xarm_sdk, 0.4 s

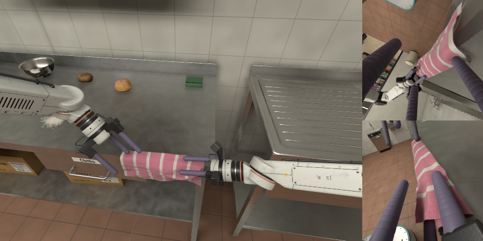R 515 49 875, 13 95 -28, 87 3 50, 49. L 499 246 920, -14 -64 -76, 79 38 -47, 99. Camera 137 12 1417, 75 11 -65, 14 -99 0
right.set_servo_cartesian([515.2, 49.3, 874.5, 119.1, -55.1, 148.0])
right.set_gripper_position(356)
left.set_servo_cartesian([498.5, 245.6, 919.9, -148.0, 27.0, 131.7])
left.set_gripper_position(726)

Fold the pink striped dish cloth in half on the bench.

right.set_servo_cartesian([516.1, 52.9, 878.8, 141.1, -68.1, 123.8])
right.set_gripper_position(282)
left.set_servo_cartesian([497.4, 245.3, 915.9, -147.2, 26.5, 132.1])
left.set_gripper_position(732)
